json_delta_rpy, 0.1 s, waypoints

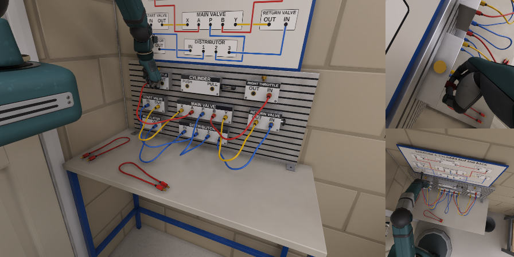R 674 221 275, 33 65 -68, 1 -72 -69, 0, tips 15 36 105, 19 57 108, 6 45 63. Camera -59 -391 466, 81 43 -39, 47 -88 2

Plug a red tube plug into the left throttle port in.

{"arm": {"position": {"x": -0.4, "y": -0.6, "z": -1.2}, "rotation": {"roll": -0.3, "pitch": 0.4, "yaw": 0.2}, "thumb": {"thumb_x": 5.0, "thumb_y": 17.8, "thumb_z": -10.0}, "index": {"index_x": 3.9, "index_y": -18.2, "index_z": -12.5}, "middle": {"middle_x": 0.0, "middle_y": 0.1, "middle_z": 0.0}}}
